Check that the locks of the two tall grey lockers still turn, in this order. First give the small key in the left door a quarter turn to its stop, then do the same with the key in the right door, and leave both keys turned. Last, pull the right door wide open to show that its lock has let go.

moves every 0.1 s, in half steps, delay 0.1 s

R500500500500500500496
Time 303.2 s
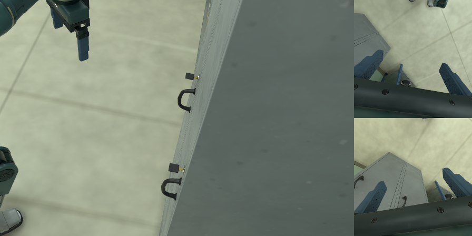C554 R463677426500600500440500580110e433619357 L423676490500600500440500580110e374626546

R506508506506510500500
R516520516516524502494
R530534530530538504500
R544548540542552506493
R552554546548560510500
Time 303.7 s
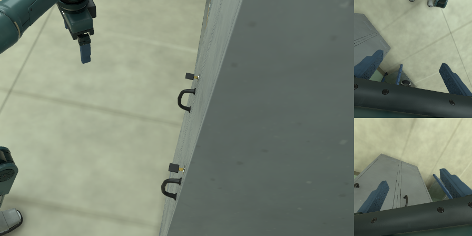C554 R467682430499599516457486589096e434623355 L423676490500600500440500580110e374626546

R556552548550562512493e514574474
R558550548550562514500e510572478
R558548546552562516494e506568480
R560546544552560518500e504560484
R562544540552560518493e504544492
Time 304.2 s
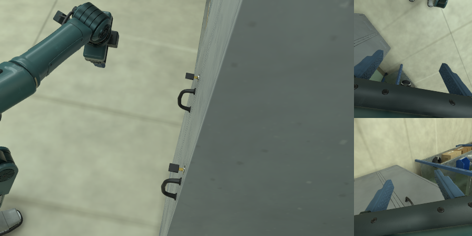C554 R482695443507582556512443581080e438642349 L424676490500600500440500580110e374626547

R560544536552558520500e508538500
R558538532554558522493
R558536528554556524500
R556534524554554524494
R550532520556554524500
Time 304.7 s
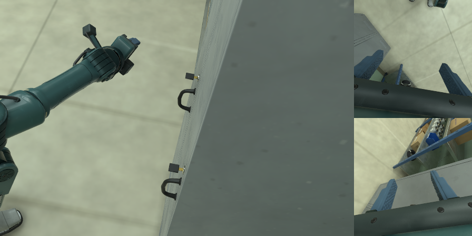C554 R497705452528553580558424530062e440654348 L423676490500600500440500580110e374626547

R546530514556552526493
R544526512558550526500
R540524508560548528493e488602510
R536522504560546528500e476614512
R532520498560544528493e468618520
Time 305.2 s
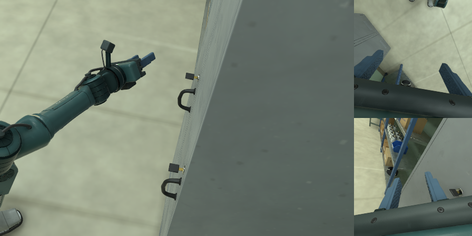C554 R509712455556520580574444462046e440675350 L424676490500600500440500580110e374625547

R528516498562542526500e460622530
R524514496564540526494
R520510496566538526500
R518510494566536526493
R516508492568536524500
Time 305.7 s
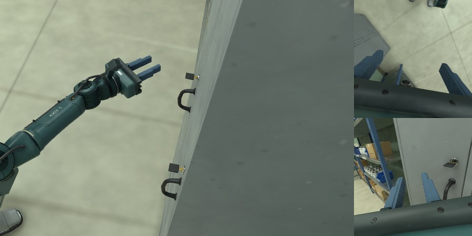C554 R516715454581496559559498419029e429706359 L423676490500600500440500580110e374626546

R514506492568534522500
R512506490570532523500
R510504490570530521500
R508504490572530519500e455548594
R506506490572530519500
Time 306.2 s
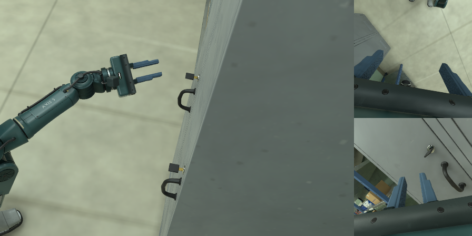C554 R519717451595487527530559425026e414729381 L423676490500600500440500580110e374626546

R504506490572530517500
R502506490572528517500
R500504492572526515500
R500506494566526512500
R500506494554522508500
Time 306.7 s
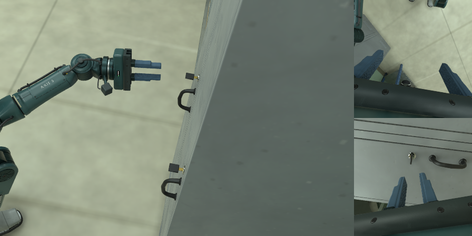C554 R520718448600494496505597474026e406735405 L423676490500600500440500580110e374626546

R500504496540516506500
R500504498524510504500
R500502500510504502500
hold
hold
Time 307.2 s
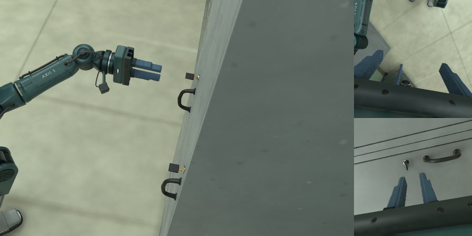C554 R520719448599500485500600500026e404735416 L423676490500600500440500580110e374626546

R504498498
R518494496500500500500
R538488492502500500497
R556484488
R564484486502500500496
R566486486
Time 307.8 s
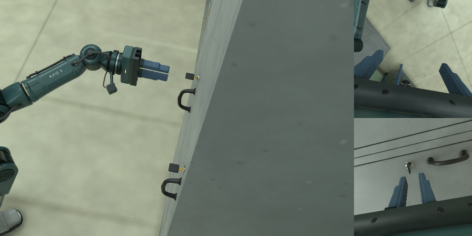C554 R527717446599500485500600501023e410734417 L423676490500600500440500580110e374626546

R564490488
R550496490
R536498494
R518500498
R506500500500500500497
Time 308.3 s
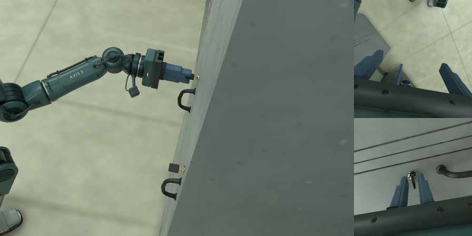C554 R542715443599500485500600501019e422730418 L423676490500600500440500580110e374626547

R500500500
R500500500500500500481
R500500500
hold
hold
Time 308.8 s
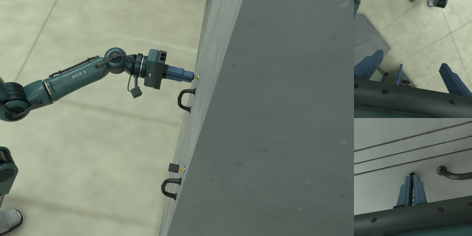C554 R543715443599500485500600501004e423729418 L424676490500600500440500580110e374626546

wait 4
R500496500
hold
hold
R500496500492500502500
R500496500476500504500
R500496500452500508500
R500496500426500511500
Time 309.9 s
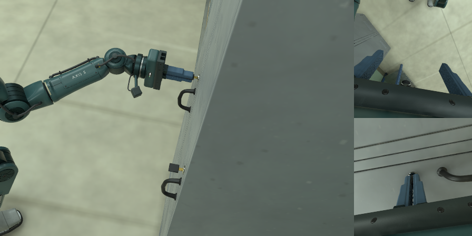C554 R543715443599499485500600493004e423729417 L424676490500600500440500580110e374626546

R500496500408500515500
R500498498404500515500
R500498498404500515500
R500498496404500515500
R500498496410500515500
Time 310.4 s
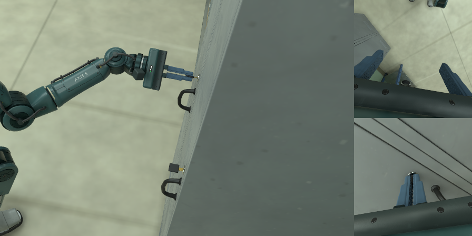C554 R543715444599499485489565425004e427728409 L424676490500600500440500580110e374626547

R500498496424500513500
R500498494440502510500
R500500494458502508500
R500500494472502506500
R500500494482502504500
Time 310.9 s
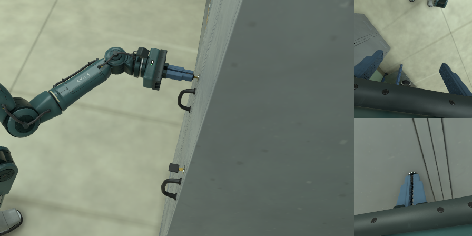C554 R543715444599499485486508401004e432725403 L424676490500600500440500580110e374626547

R500500492490502502500
R500500500500500500500
hold
hold
hold
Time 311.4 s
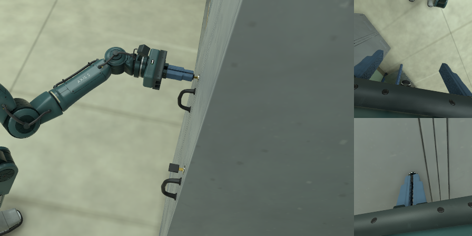C554 R543715444599499486486501401004e432725402 L423676490500600500440500580110e374626546

hold
R500500500500500500513
hold
hold
hold
R498500500500500500509
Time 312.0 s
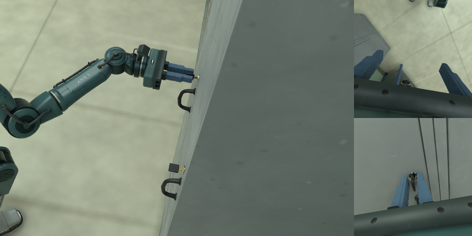C554 R543714444599499486486502401017e432725402 L423676490500600500440500580110e374626546

R474500498504500500500
R442500494512500498500
R420500469532500494500
R416500437556502492500
R425500405570502491500
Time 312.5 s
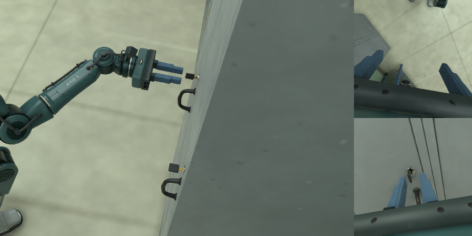C554 R532714442599499486486512402026e425728398 L423676490500600500440500580110e374626546

R437500386572500489500
R449498374570500489500
R457498368570502491500
R465498366568502490500
R471500366568502490500
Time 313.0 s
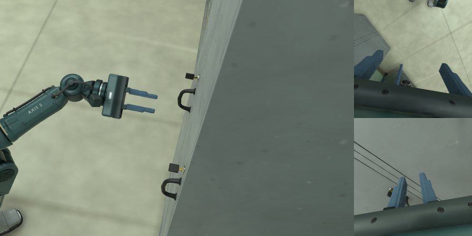C554 R516714413599500485490569428026e401731379 L423676490500600500440500580110e374626547

R477500366568502490500
R481498368572502491500
R489498386568502490500
R495500410560502490500
R498500446538502494500
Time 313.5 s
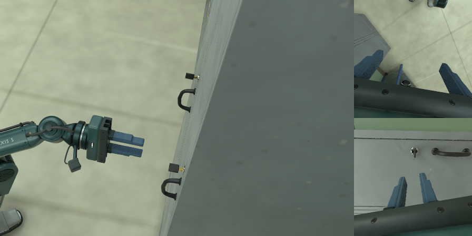C554 R510714379599500485497598483026e384727370 L423676490500600500440500580110e374626547

R500500478516502498500
hold
hold
hold
hold
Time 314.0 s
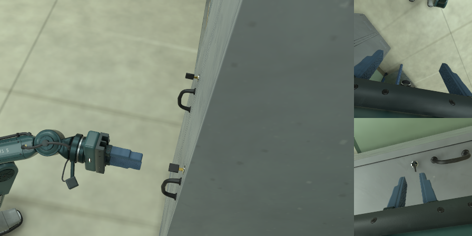C554 R510714372599500484500600500026e383727370 L423676490500600500440500580110e374626546

hold
R500502502
hold
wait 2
R518502498
R540502496500500500497
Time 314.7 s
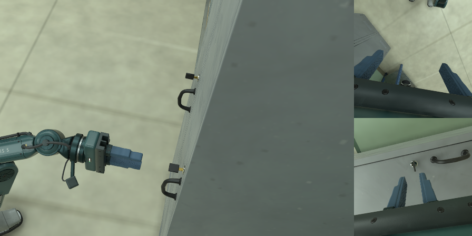C554 R510715373599500484500600500026e383727370 L423676490500600500440500580110e374626546

R556502494
R564504494502500500496
R564502494
R560500494
R548500492
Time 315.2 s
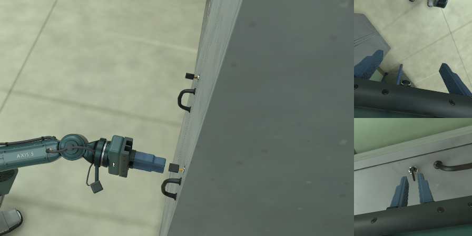C554 R526715371599500484500600501019e396727370 L423676490500600500440500580110e374626546

R532502494
R516500498
R506500500500500500497
R500500500500500500497
R500500500500500500484
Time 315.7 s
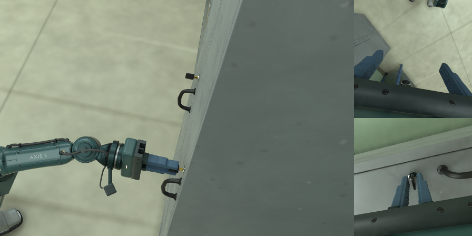C554 R532716370599500484500600501016e404726370 L423676490500600500440500580110e374626547

hold
R500500500
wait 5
R498498500
hold
hold
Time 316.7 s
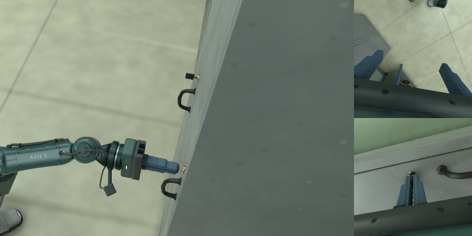C554 R532716370599499484501600501004e403726371 L424676490500600500440500580110e374626546

R500496500498500502500
R500496498484500504500
R500496498464500506500
R498496498438500512500
R500496498416500513500
R500496498406500515500
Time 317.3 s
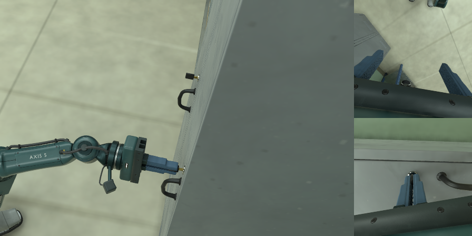C554 R532716370599499484496595468004e404724367 L424676490500600500440500580110e374626546

R500496498402500517500
R500496498402500517500
R500496496406500517500
R500494496416502515500
R500494496432502512500
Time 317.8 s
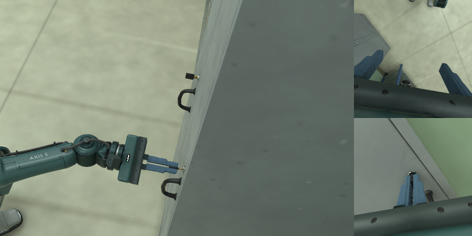C554 R532716370599499485487536408004e407711352 L424676490500600500440500580110e374626547

R500494496450502508500
R500494496468502506500
R500494498480502504500
R500494498486502504500
R500494496492502502500
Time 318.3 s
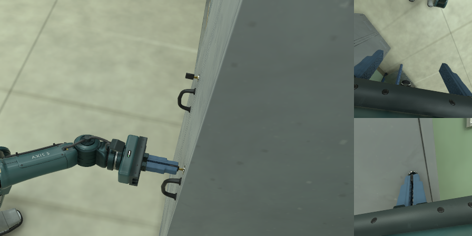C554 R532716371599499486486501401004e411701346 L424676490500600500440500580110e374626547

R498498500502500498500
hold
hold
hold
hold
R498498500500500500514
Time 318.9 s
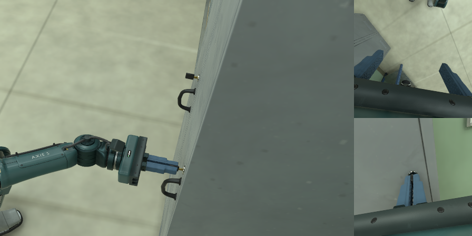C554 R532716371599500486486501401004e411701346 L424676490500600500440500580110e374626546

hold
hold
hold
R494508502500500502514
R476522504500500506500
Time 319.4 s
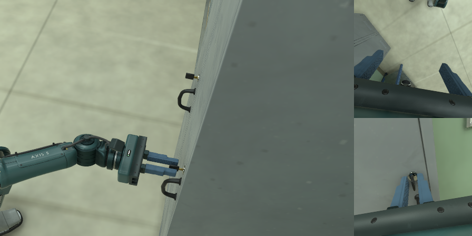C554 R532716371599500486486501401022e411701346 L423676490500600500440500580110e374626547

R460542506500500512500
R464568504502502516500
R480586502502502516500
R502594498502500516500
R518584496502500516495
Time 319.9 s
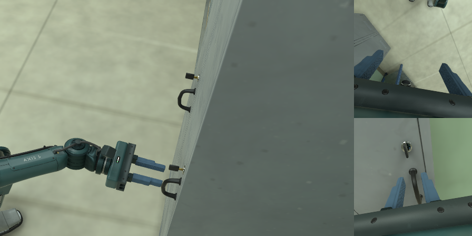C554 R525731372598511485485500401032e407703346 L423676490500600500440500580110e374626547

R528562494502500514500
R528536496500500512500
R516516498
R506504498
hold
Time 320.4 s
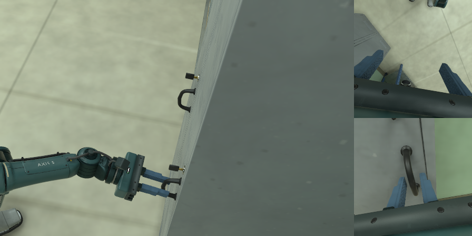C554 R530743371597520485485499401027e413705350 L424676490500600500440500580110e374626546

R500498500500500500481
hold
hold
R500500500
hold
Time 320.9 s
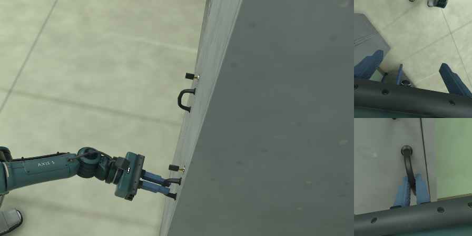C554 R530743371597521486485500401011e413705350 L423676490500600500440500580110e374626547

hold
R500500498500502500495
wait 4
R486500504498504500500
R470500510498508500500
R450502520498512500500
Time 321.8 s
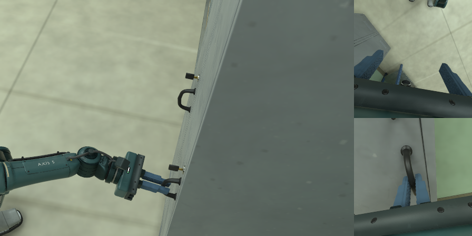C554 R530743371597521484484500401011e413706350 L424676490500600500440500580110e374626547

R430502531498514500500
R416502547498516500500
R416502557498518502500
R422502567498520502500
R427504573498520502500
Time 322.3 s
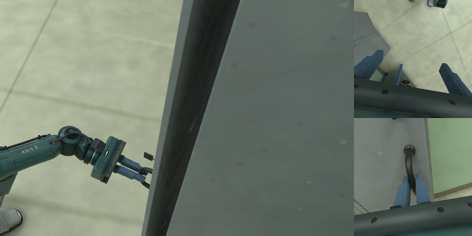C554 R513743379593519469468501405011e404712353 L423676490500600500440500580110e374626546

R435504584498520504500
R441504590498520504500
R451504596500518504500
R461504598500520504500
R471504602500520504500
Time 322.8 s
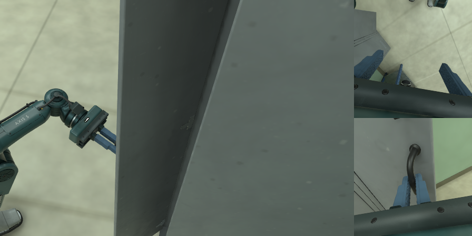C554 R496742399584519449448501415012e399727371 L423676490500600500440500580110e374626546

R481504604498520504500
R491504606498518504500
R501506606500518504500
R511506604500518504500
R519504600500518504500e535488630
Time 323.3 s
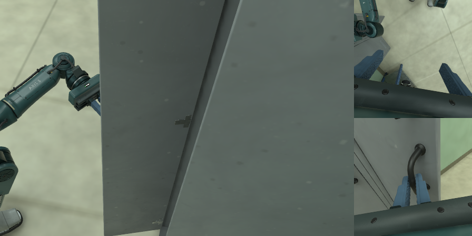C554 R490742424571519432430501428012e405735402 L423676490501600500440500580110e374626546

R525504588500516506500e527480622
R525504574502512506500e529474600
R524504552502508504504e530474568
R520504536500506504490
R512504518
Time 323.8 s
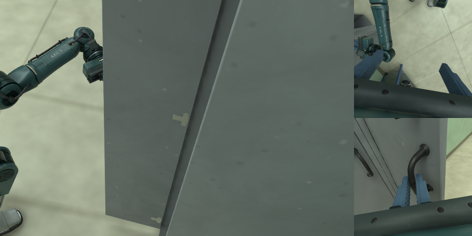C554 R494742445559519422420502440012e414730430 L423676490500600500440500580110e374626546

hold
hold
R504504500
hold
hold
R500500500500500500500
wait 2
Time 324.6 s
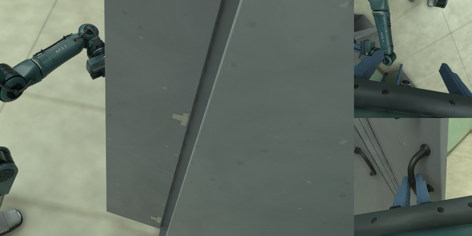C554 R495742447557519420419502442012e415728433 L423676490500600500440500580110e374626547

hold
R502500500498500502515
hold
R500500500
R500500500500500500500
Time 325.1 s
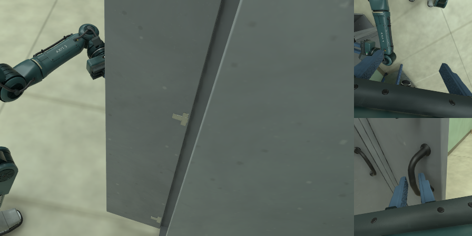C554 R495742447557519420419501442027e416728433 L423676490500600500440500580110e374626547

R494500508500498502500
R482496526502496504500e476498524
R466490546500494504512e464500532
R452482562500484500500e466506514
R444476568500474500527e476512488
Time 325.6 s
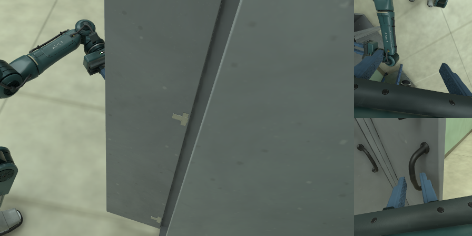C554 R490741454560521422421500439032e410729437 L423676490500600500440500580110e374626546

R440470568500470500500e484512478
R442470562500472500500e492510480
R450474550500478500500e494506486
R464478534500484500500e500502492
R482488516
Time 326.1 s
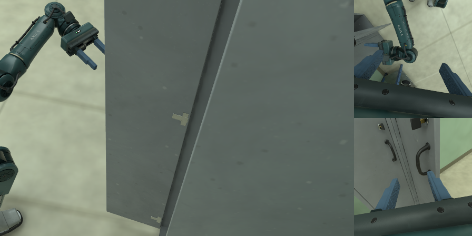C554 R477734468575521438436500423055e407731433 L423676490500600500440500580110e374626547

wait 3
R500500500
hold
R500502502
hold
hold
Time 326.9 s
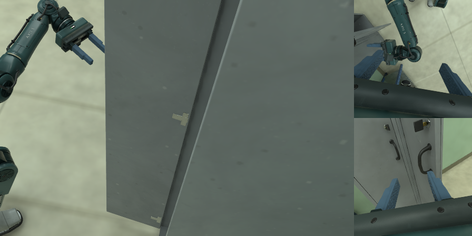C554 R474733471577521440439500421055e407731433 L423676490500600500440500580110e374626547

hold
hold
hold
hold
hold
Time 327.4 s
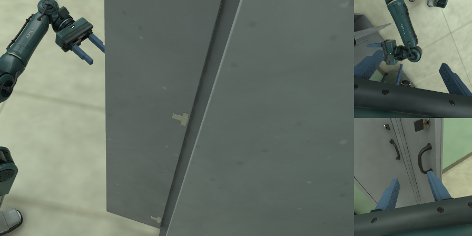C554 R474733471577521440439500421055e407731433 L423676490500600500440500580110e374626547

hold
hold
